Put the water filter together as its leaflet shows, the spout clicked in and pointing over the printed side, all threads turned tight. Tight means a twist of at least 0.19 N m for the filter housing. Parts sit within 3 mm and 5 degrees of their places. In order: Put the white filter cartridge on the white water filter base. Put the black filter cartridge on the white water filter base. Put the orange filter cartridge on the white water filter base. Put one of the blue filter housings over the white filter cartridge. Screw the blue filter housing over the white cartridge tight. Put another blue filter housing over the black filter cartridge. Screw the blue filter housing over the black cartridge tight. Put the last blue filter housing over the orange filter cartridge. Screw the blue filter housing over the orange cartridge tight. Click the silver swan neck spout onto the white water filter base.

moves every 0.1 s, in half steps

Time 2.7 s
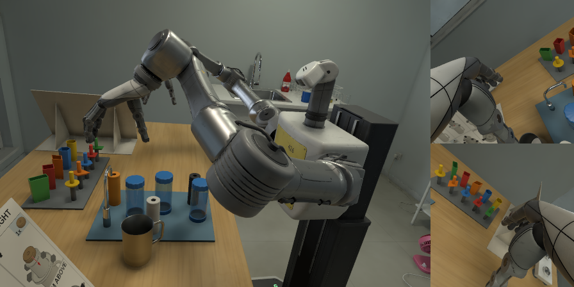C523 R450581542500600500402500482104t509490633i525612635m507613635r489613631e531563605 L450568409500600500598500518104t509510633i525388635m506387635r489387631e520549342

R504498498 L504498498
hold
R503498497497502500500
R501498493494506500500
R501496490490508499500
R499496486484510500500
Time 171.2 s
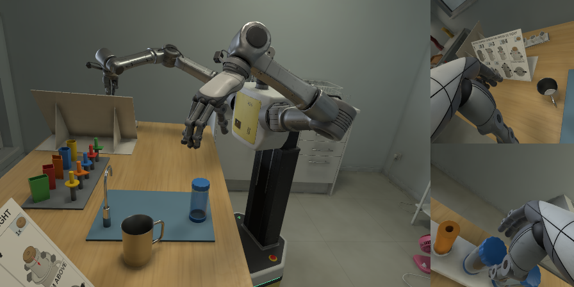C523 R366600629499600500489500599068t512510634i526594636m507593635r489546564e442546657 L502559403500600500563500578104t509510633i525388635m506387635r489387631e592554445

R507392495500478500500m500502500r500499506e526438486
R515380486500470500500e526442491
R521382476500468500500r500499504e526448491
R529398464500468500500r500499502e529446486
R537416450500468500500e529450483
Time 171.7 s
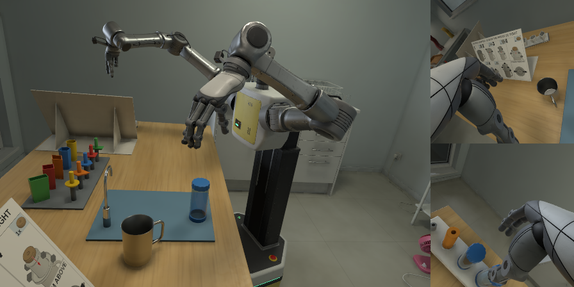C523 R371570622500600499461500592070t512508634i526594636m507594635r489544571e451529656 L502559403500600500563500578104t509510633i525388635m506387635r489387631e592554445

R546442436500468500500e522464487
R554468425500468500500e515474489
R563490411500464500500e512480489
R569504401500460500500e509484487
R573510399499458499500e506488481
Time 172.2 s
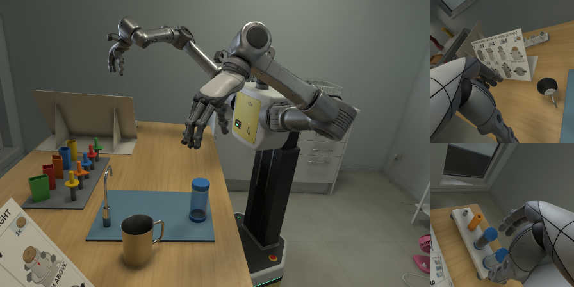C523 R388565598499600500432499573070t512508634i526594636m507594635r489544571e456521654 L502559403500600500563500578104t509510633i525388635m506387635r489387631e592554445

R573510396499456499500e504490477
R573512396499456499500e501492472
R573512399497456497500e501492466
R573512399498454496500e501494463
R572510398499454499500e500498457
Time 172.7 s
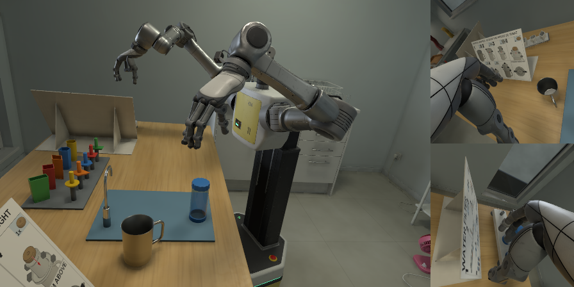C523 R408568569500600501407499538070t512508634i526594636m507594635r489544571e458517647 L502559403500600500563500578104t509510633i525388635m506387635r489387631e592554445

R572510398499454499500
R573512396499452499500
R573512396497452497500
R572512398497454497500
R572512398497454497500
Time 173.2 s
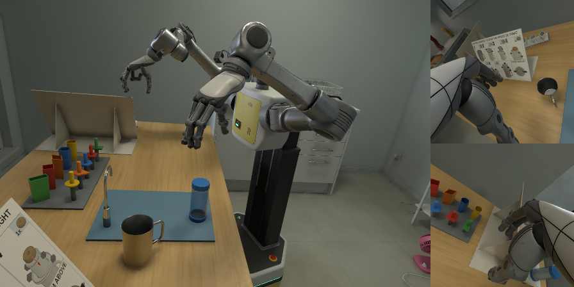C523 R428571540500600501400500494070t512508634i526594636m507594635r489544571e458518633 L502559403500600500563500578104t509510633i525388635m506387635r489387631e592554445

R570510397497454500500
R572510395497456500500
R573512396497456497500e506514427
R572512398497456497500e508516427
R572510398497456500500e511522424
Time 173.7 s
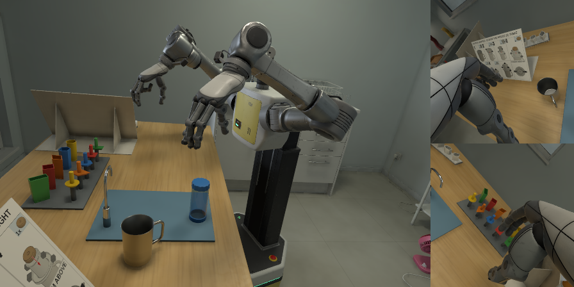C523 R448574510500600501412501453070t512508634i526594636m507594635r489544571e460521614 L502559403500600500563500578104t509510633i525388635m506387635r489387631e592554445

R573510396497458500500e515526420
R572512398496460499500e518528417
R572516398496460499500e521534417
R568526402497462497500e522540418
R560542414497466497500
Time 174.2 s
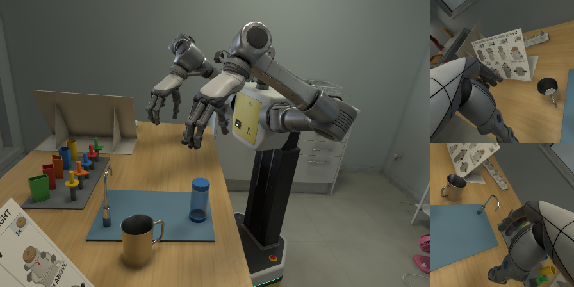C523 R467580482501600502435502424070t512508634i526594636m507594635r489544571e466528592 L502559403500600500563500578104t509510633i525388635m506387635r489387631e592554445

R548560431497472500500
R533574451497474500500
R521580470496476499500
R509570487496482499500
R503552497497488500500e488532492
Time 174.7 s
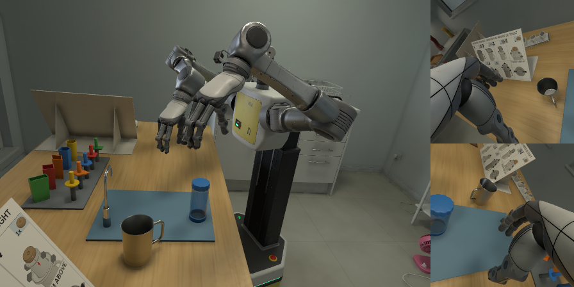C523 R474599472500600501453501412070t512508634i526594636m507594635r489544571e465541582 L502559403500600500563500578104t509510633i525388635m506387635r489387631e592554445

R501526501
R503506503499500499500
hold
hold
hold
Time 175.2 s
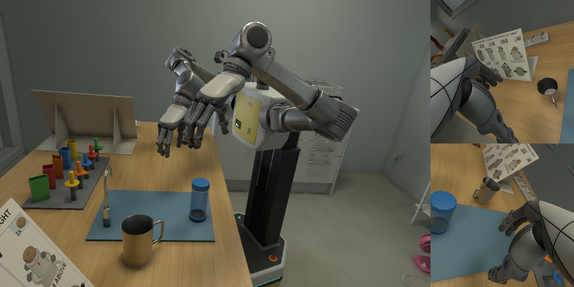C523 R474601472500600500454500411070t512508634i526594636m507594635r489544571e464542582 L502559403500600500563500578104t509510633i525388635m506387635r489387631e592554445

hold
R499496504
R496496504
hold
hold
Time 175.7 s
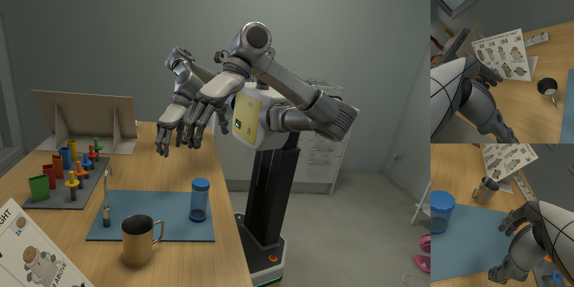C523 R473601472500600500454500411070t512508634i526594636m507594635r489544571e464542582 L502559403500600500563500578104t509510633i525388635m506387635r489387631e592554445

hold
B501502503
B504509516
B508519533
B510526545
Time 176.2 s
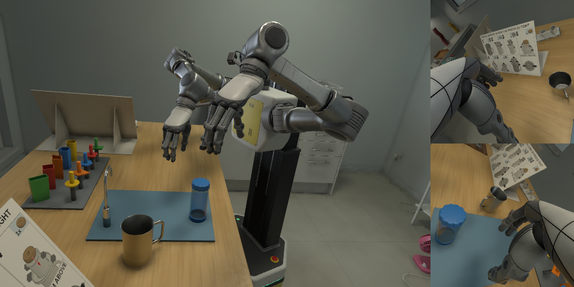C523 R480601463501600500459500409070t512508634i526594636m507594635r489544571e465543572 L512558397500600499559500581104t509510633i525388635m506387635r489387631e600554442

B511529549
B510525543
B507516528
hold
hold
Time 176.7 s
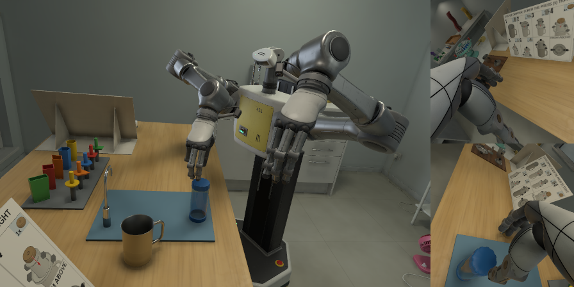C523 R499601440500600500470500405070t512508634i526594636m507594635r489544571e470542548 L539559377500600500548500588104t509510633i525388635m506387635r489387631e620554435

hold
hold
hold
hold
hold
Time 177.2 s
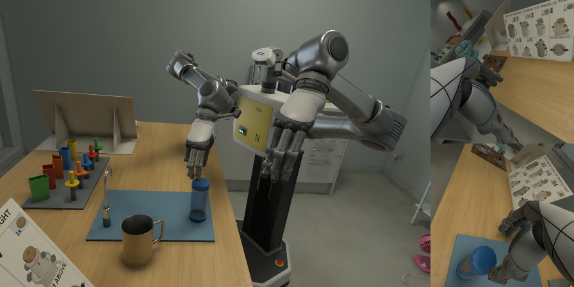C523 R500601439500600501470501404070t512508634i526594636m507594635r489544571e471543547 L540560377500600500548500588104t509510633i525388635m506387635r489387631e620554435

hold
hold
hold
R510506509500496500500
R515514519500494500500
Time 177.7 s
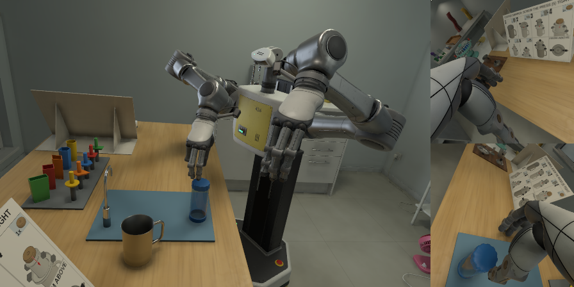C523 R500602441500600500471500404070t512508634i526594636m507594635r489544571e470543548 L539559377500600500548500588104t509510633i525388635m506387635r489387631e620554435

R509518516
R503520508500498500500
R502514504
hold
hold
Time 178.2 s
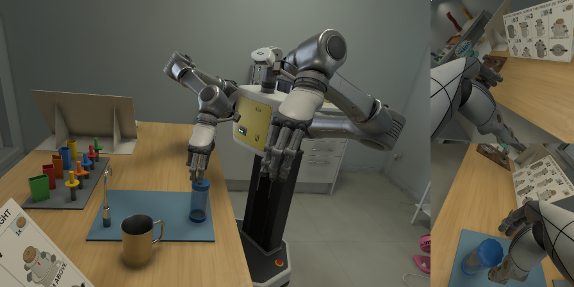C523 R501606442500600500473501404070t512508634i526594636m507594635r489544571e468544548 L539559378500600500548500588104t509510633i525388635m506387635r489387631e620554435

R502498504
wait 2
R500516503499500501500
R500534503
R500538503
R500532503
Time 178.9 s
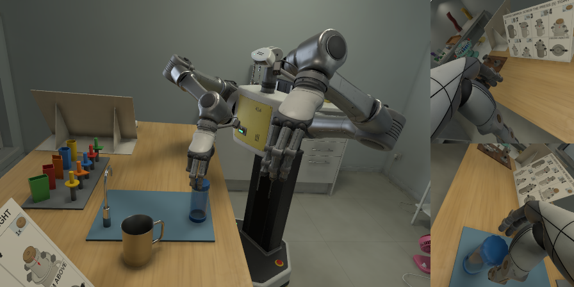C523 R501612442500600500473500404070t512508634i526594636m507594635r489544571e467548547 L539559378500600500548500588104t509510633i525388635m506387635r489387631e620554435

R502518504
R502504504
hold
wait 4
R503498503
hold
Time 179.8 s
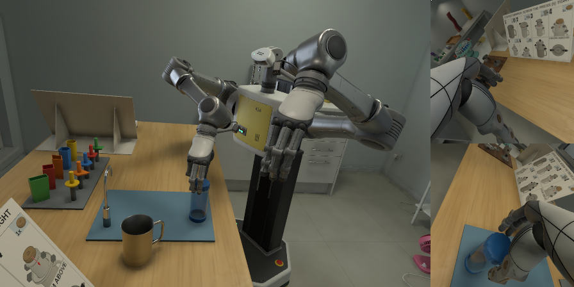C523 R501615442500600500473500404070t512508634i526594636m507594635r489544571e467550546 L539559378500600500548500588104t509510633i525388635m506387635r489387631e620554435

hold
hold
Rt500502500i500498500m500496500
Rt501504500i500496500m500495500
Rm500495500
Rt501504500i500496500m500495500
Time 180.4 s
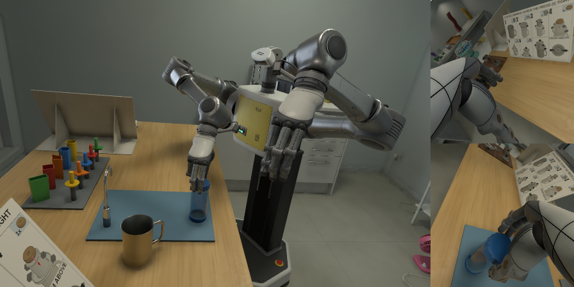C523 R501615442500600500473500404062t512511634i526590636m507589635r489544571e467550546 L539559378500600500548500588104t509510633i525388635m506387635r489387631e620554435

Rt501504500i500496500m500495500
Rt501504500i500495500m500495500
Rt501504500i500495500m500495500
Rt501504500i500495500m500495500
Rt500499500i500494500m500500499
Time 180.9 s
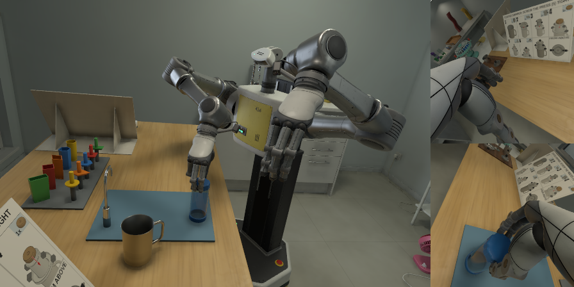C523 R501615442500600500473500404052t513515634i526584636m507583636r489544571e467550546 L539559378500600500548500588104t509510633i525388635m506387635r489387631e620554435

Ri500494500m500501500
Rt500503500i500498500m500498500
Rt501512499i499497499m500494499r500500498
Rt502519498i499494499m500491498r500500497
Rt501519497i499492498r500500497
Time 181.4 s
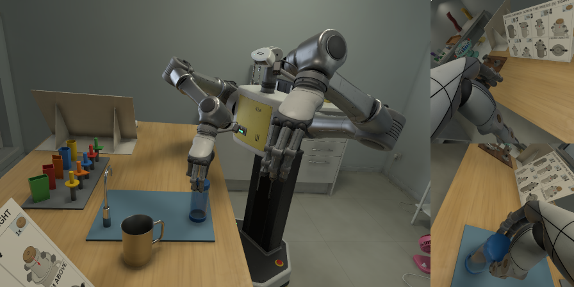C523 R501615442500600500473500404049t513517634i526581636m507582635r489544569e467550546 L539559378500600500548500588104t509510633i525388635m506387635r489387631e620554435

R499484504t501519497i499490498m499490498r500500497e506490500
R499462504t501518497r500500497e509478502
R500432506500502500500t501518497r500500497e512466508
R498404509500504500500t501519497r500501497e515456513
R494384513500504500500t501519497r500501497e515448519
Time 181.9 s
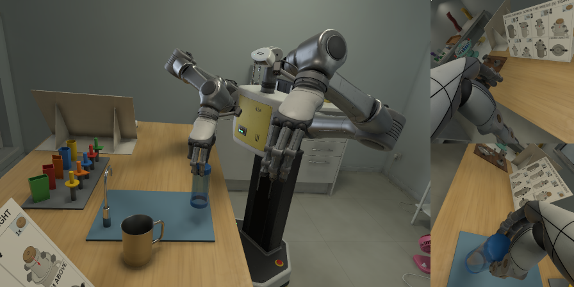C523 R501598443500600500472500404048t513517634i526581635m506582636r489544564e469541549 L539559378500600500548500588104t509510633i525388635m506387635r489387631e620554435

R486376519500506500500t501519497r500501497e514446523
R479374527500506500500t501519497e512446529
R474376536500506500500t501519497r500501498e508448534
R466382545500506500500t501519497e501454538
R457390555500506500500t501519497r500502499e496458544
